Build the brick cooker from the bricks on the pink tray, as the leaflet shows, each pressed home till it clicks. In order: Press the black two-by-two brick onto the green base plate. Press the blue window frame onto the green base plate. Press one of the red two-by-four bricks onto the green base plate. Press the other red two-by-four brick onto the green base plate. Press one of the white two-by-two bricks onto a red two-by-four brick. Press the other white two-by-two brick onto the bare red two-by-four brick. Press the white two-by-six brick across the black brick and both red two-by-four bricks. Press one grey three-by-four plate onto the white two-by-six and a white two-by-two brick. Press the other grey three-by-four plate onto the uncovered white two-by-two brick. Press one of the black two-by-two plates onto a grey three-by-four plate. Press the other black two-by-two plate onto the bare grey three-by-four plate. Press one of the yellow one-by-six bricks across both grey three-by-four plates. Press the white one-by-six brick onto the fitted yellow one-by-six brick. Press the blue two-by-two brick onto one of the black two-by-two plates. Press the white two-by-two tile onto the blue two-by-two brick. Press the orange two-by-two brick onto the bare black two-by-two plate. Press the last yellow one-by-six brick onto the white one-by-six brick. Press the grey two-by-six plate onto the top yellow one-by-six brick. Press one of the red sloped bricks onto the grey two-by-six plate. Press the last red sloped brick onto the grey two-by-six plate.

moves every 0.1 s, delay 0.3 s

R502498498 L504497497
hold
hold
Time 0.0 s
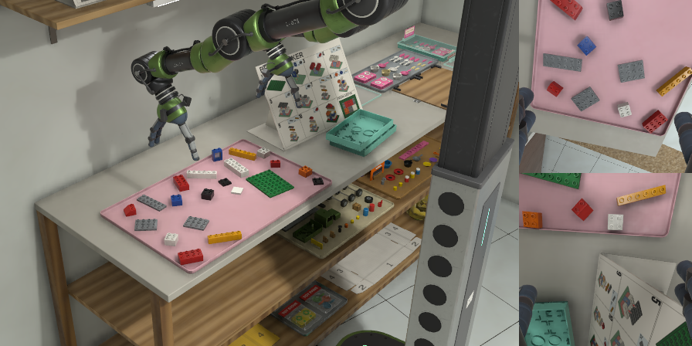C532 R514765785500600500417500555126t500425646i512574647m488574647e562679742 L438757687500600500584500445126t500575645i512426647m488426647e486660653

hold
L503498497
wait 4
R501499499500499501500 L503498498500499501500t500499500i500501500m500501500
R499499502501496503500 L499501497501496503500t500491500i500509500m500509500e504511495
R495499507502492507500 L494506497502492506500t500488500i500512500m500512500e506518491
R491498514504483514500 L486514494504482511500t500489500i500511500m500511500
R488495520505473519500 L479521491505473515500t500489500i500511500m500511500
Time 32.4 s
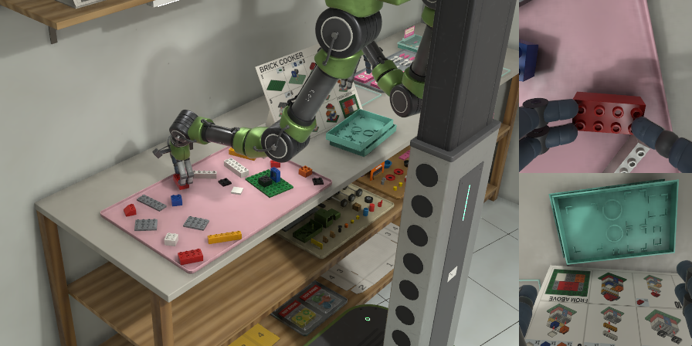C532 R582763823500600500439500420126t500425646i512574647m488574647e612743742 L437808729500600501460499591044t500530629i512470631m488470631e515736665

L572489512500542499500
L573495513500544499500
L572499513500546499500
L572501513500547499500
L572504513500547499500
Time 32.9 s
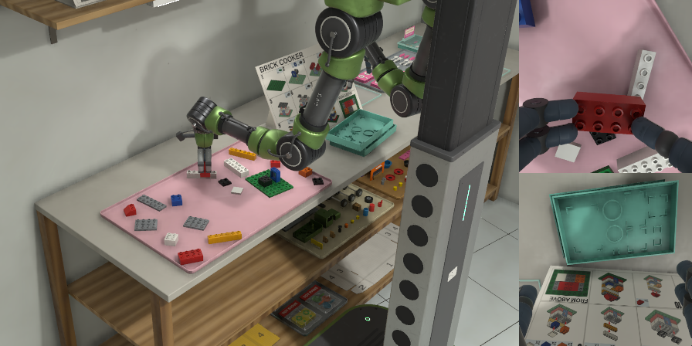C532 R582763823500600500439500420126t500425646i512574647m488574647e612743742 L458799733499600501500499600044t500530629i512469631m488470631e525741662

L571506512500546498500
L565509511500541498500
L556511510500535498500
L542513507500526499500
L527513504501517499500
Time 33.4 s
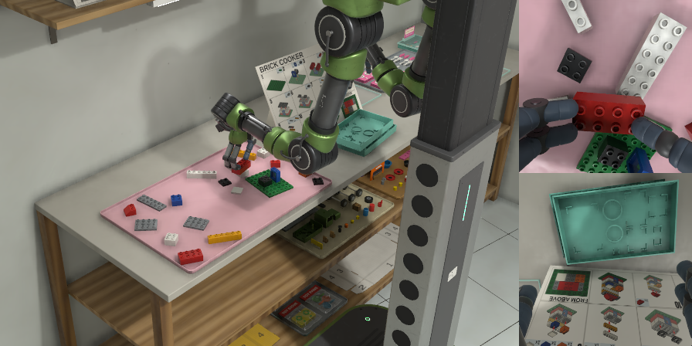C532 R582763823500600500439500420126t500425646i512574647m488574647e612743742 L486801739500600500558500582044t500530629i512469631m488470631e533742660

L515509501501509499500
L507505500
hold
hold
hold
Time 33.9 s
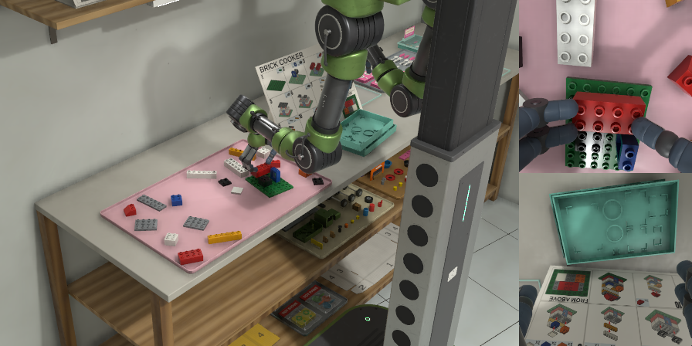C532 R582763823500600500439500420126t500425646i512574647m488574647e612743742 L500805741501600500579499561044t500530629i512469631m488470631e536743661

L501503497500501501500
L501507496
L502508495499501501500
L502507496
hold
L501502498
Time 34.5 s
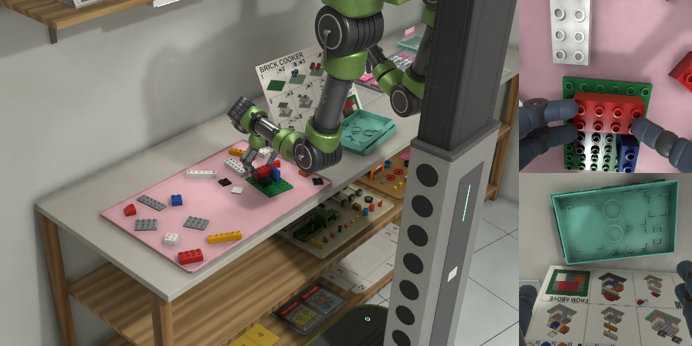C532 R582763823500600500439500420126t500425646i512574647m488574647e612743742 L500807741501600500580499560044t500530629i512469631m488470631e536743661

L500501498
L500501497
L501501496
L502501496
L503501498
L503501500
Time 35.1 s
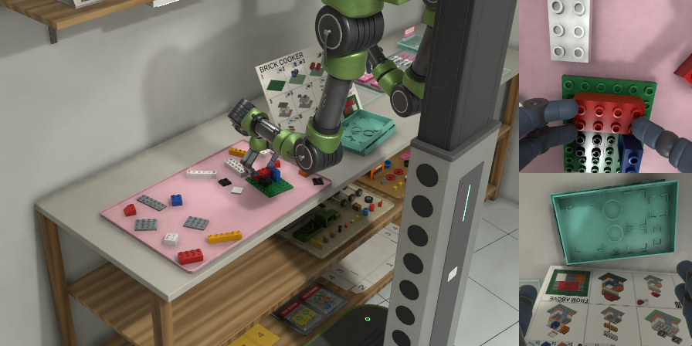C532 R582763823500600500439500420126t500425646i512574647m488574647e612743742 L500808740500600499580500560044t500530629i512470631m488470631e536743660

L501501501
L500502500
L500504499
L500507499
L500510498
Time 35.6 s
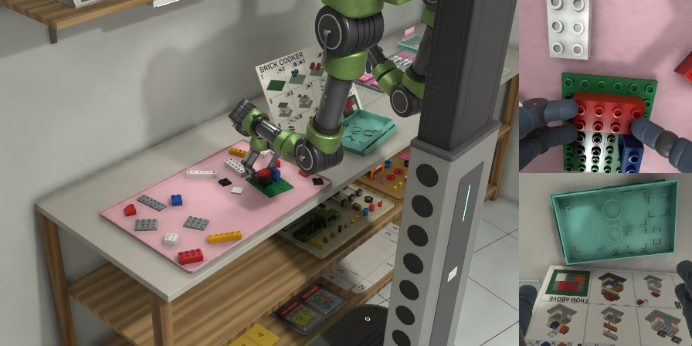C532 R582763823500600500439500420126t500425646i512574647m488574647e612743742 L501808740500600499580500560044t500530629i512469631m488469631e537743660

L500513498
L500516498
L501517497
L501518497
L501518497
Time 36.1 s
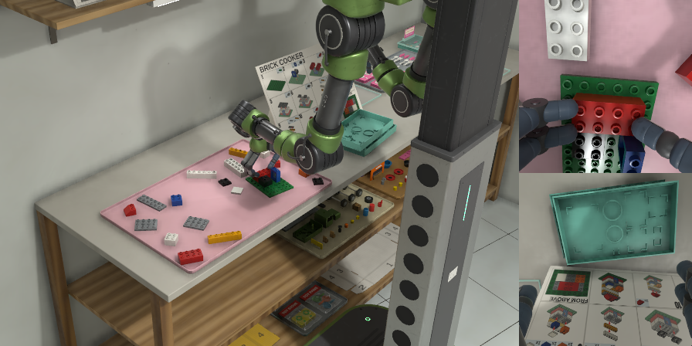C532 R582763823500600500439500420126t500425646i512574647m488574647e612743742 L501809740501600500580500560044t500530629i512469631m488469630e536743660

L500518497
L500518497
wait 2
L500506498t500493499i500507500m500506500
L500497499t500498500i500502500m500502500
L500495499t500501501i500499501m500500501
L500495499t500501502i500499502m500499502
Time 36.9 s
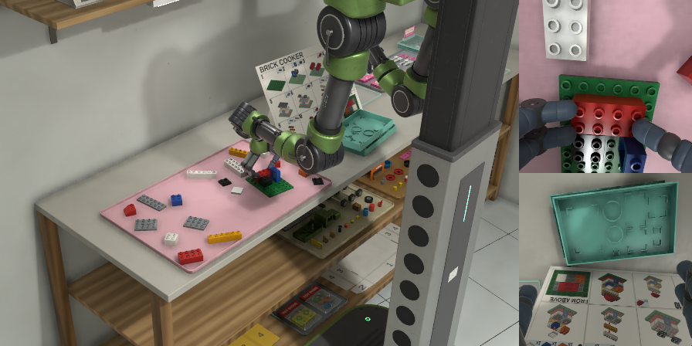C532 R583762823500600500439500420126t500425646i512574647m488574647e612743742 L501810740500600501580499560044t500530627i512469629m488469628e536743660

L500494499
L501492499
L501486499502500501500t500501501i500499501m500499501
L500480496503501502500t500502501i500499501m500499501
L493474484506507504500t500502502m500499502
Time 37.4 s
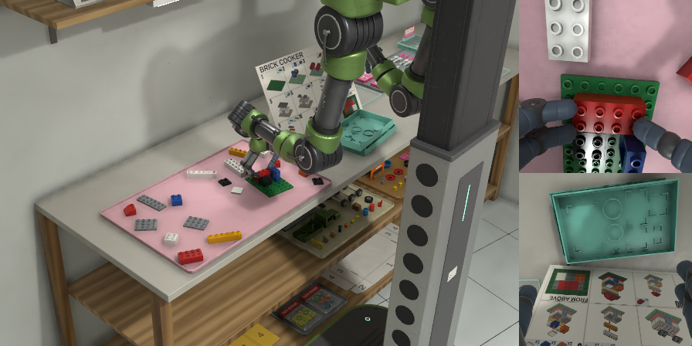C532 R582763824500600500439500420126t500425646i512574647m488574647e612743742 L500809740501600499580500560046t500532629i512468631m488468630e537743660

L486473469509514507500t500496500i500504499m500504500
L479478453512521511500t500488499i500512499m500512499
L475485442513526515500t500489499
L473492436511530519500t500494499i500511499m500511499
L473496435508532522500t500495500i500506500m500505500
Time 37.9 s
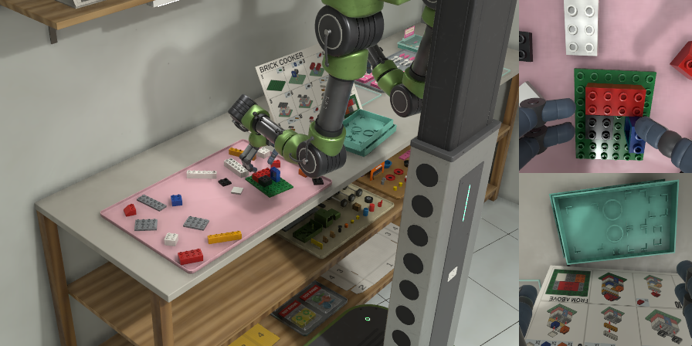C532 R582763823500600500439500420126t500425646i512574647m488574647e612743742 L499801737497600505583500555048t500533631i512468632m488468632e539744656

L473498436504532525500t500499500i500501500m500501500
L473500437500532527500t500495498i500502499m500502499
L473501438495532527500t500499499i500501499
L473502438490532527500t500496499i500504499m500504499
L473502438485531525500t500500501i500501500m500501500
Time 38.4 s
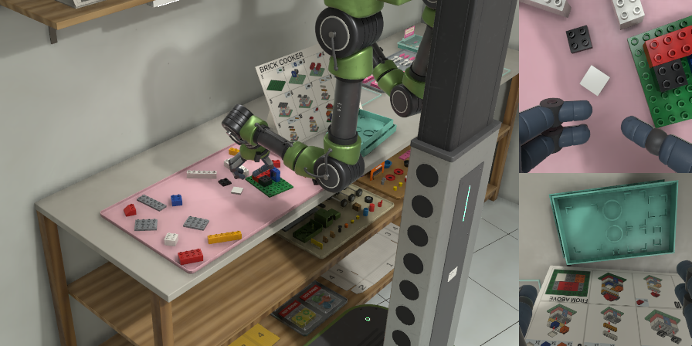C532 R582762823500600500439500420126t500425646i512574647m488574647e612743742 L488797714478595524596517521024t500521629i512481631m488480631e550745642

L472502438481530523500t500497499i500502499m500502499
L471502439476529518500t500501501i500499501m500499501
L471503438472529513500
L470504438470529507500
L469504438470529502500
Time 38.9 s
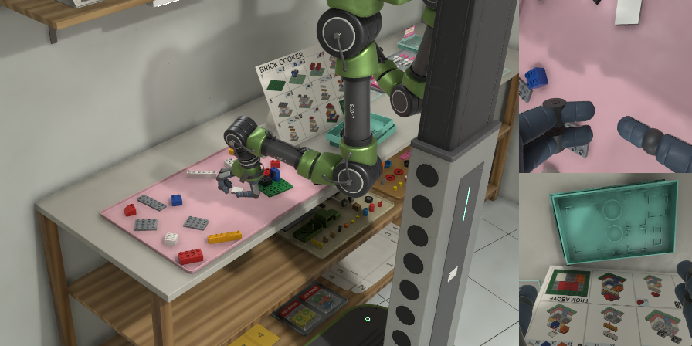C532 R582763823500600500439500420126t500425646i512574647m488574647e612743742 L477798690458587527585548477019t500518629i512483630m488483630e561744637

L468505438471528495500
L468506438473528488500
L467507439477527481500
L468508441481526476500
L471508446486523474500
